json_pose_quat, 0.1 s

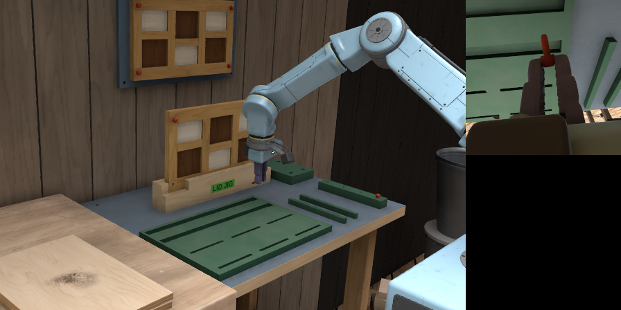R 674 -4 72, 6 -9 -99, 19 -98 10, 11. Base. Camera -202 987 511, 67 -68 -28, -70 -71 5
{"arm": {"position": [0.674, -0.004, 0.072], "rotation": [0.049, 0.994, 0.097, 0.024], "gripper": 0.011}, "base": [0.000, 0.000, 0.000]}

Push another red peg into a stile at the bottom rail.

{"arm": {"position": [0.696, 0.045, 0.073], "rotation": [0.035, 0.990, 0.071, 0.114], "gripper": 0.000}}
